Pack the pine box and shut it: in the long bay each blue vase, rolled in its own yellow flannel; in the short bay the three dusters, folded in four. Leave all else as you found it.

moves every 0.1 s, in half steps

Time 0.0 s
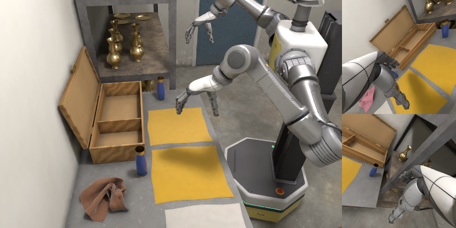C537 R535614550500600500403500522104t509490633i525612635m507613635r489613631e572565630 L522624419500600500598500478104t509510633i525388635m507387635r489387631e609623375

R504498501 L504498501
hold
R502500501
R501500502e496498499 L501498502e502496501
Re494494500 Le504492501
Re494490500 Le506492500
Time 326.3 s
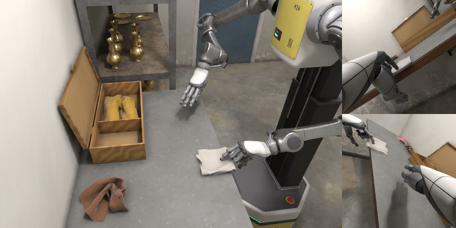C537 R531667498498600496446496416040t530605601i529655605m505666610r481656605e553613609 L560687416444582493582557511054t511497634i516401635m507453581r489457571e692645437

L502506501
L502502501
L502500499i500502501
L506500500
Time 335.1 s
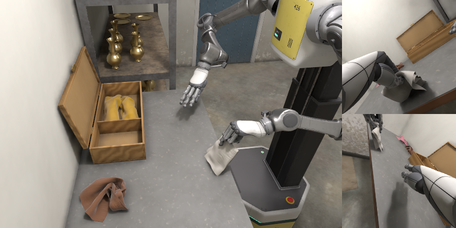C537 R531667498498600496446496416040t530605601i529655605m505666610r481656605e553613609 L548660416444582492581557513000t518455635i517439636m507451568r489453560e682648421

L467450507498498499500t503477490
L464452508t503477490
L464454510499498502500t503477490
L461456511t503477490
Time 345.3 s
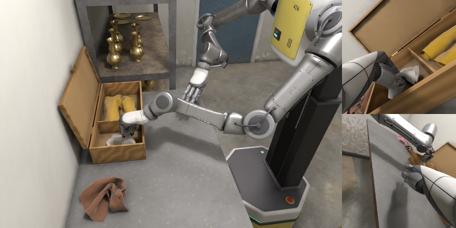C537 R531667498498600496446496416040t530605601i529655605m505666610r481656605e553613609 L453669436471596497595530510000t518455635i518440636m507451568r489453560e576636415

L496524499501496498500t503476490
L496522499t503476490
L494522498t503476490
L494518498500498500500t503476490
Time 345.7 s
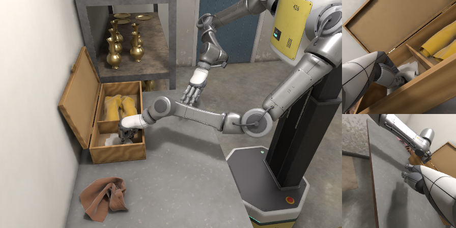C537 R531667498498600496446496416040t530605601i529655605m505666610r481656605e553613609 L451675436472596497595529512000t518455635i518440636m507451568r489453560e575636417

L498510501t503476490
L500504500t503476490
Lt503476490
Lt503476490
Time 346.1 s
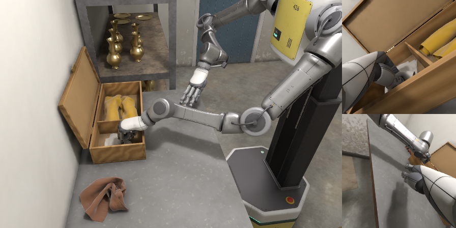C537 R531667498498600496446496416040t530605601i529655605m505666610r481656605e553613609 L450677436472596497595529512000t518455635i518440636m507451568r489453560e574636419

Lt503476490
Lt503476490
Lt502482493i503517493m500501502r500501501
Lt499500498i500502498m500502504r500502505
Lt497516499i499488499m500503508r500503510
Lt497520500i499484500m500501506
Lt497521500i499483500m500500504r500501506
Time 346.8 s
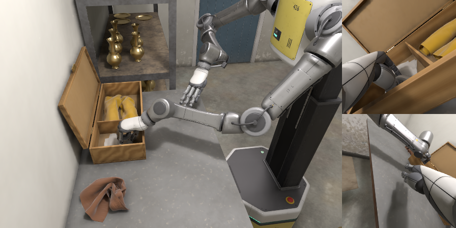C537 R531667498498600496446496416040t530605601i529655605m505666610r481656605e553613609 L450677436472596497595528512008t516467634i517431635m507454575r489456569e574636419

Lt498510500i499492500m500500502
Lt499506500m500500502
Lm500500504
Lt499504501m500500502
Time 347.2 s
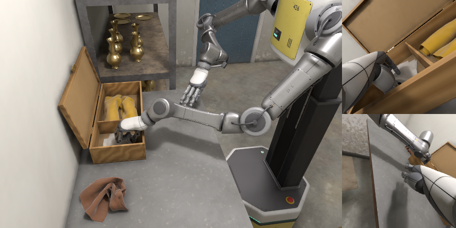C537 R531667498498600496446496416040t530605601i529655605m505666610r481656605e553613609 L450676436472596497595528512020t515474633i516423635m507454577r489456571e574636419

Lm500500502
L504498499m499499502
L506498500
L506498500
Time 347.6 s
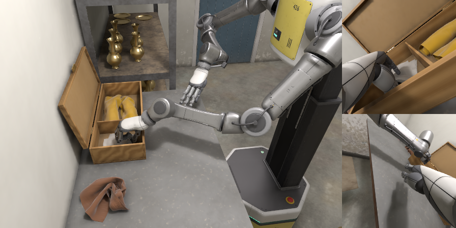C537 R531667498498600496446496416040t530605601i529655605m505666610r481656605e553613609 L451676436472596497595528512021t514475634i516423635m506453580r489456571e575636418

L508496500
L510492501
L508490500
L506490502500500500500t500499500
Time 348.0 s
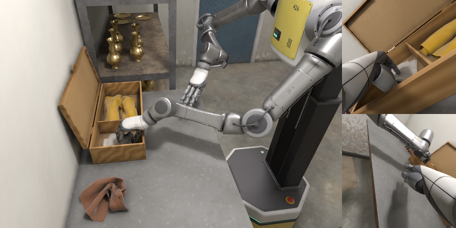C537 R531667498498600496446496416040t530605601i529655605m505666610r481656605e553613609 L452675436472596497595528512023t514477634i516423635m506453580r489456571e576637418

L508488502499500496500
L508480502501500490500
L506472502502500486500
L506466502503500484500
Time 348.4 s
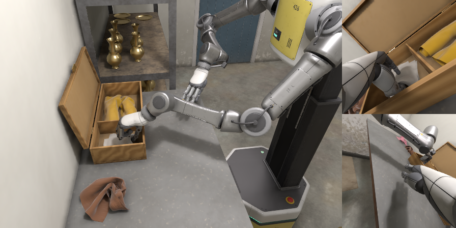C537 R531667498498600496446496416040t530605601i529655605m505666610r481656605e553613609 L453671436480598498597520513022t514476634i516423635m506453580r489456571e574635417

L506462500501500484500e470468489
L504460499502500488500t500499500
L505460497
L505460497
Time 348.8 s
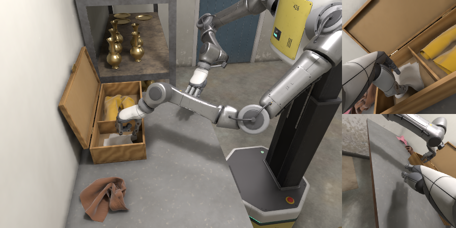C537 R531667498498600496446496416040t530605601i529655605m505666610r481656605e553613609 L454665436486599498598514513022t514475634i516423635m506453580r489456571e570631414

L504460499
L502462499
L503462497
L503462497
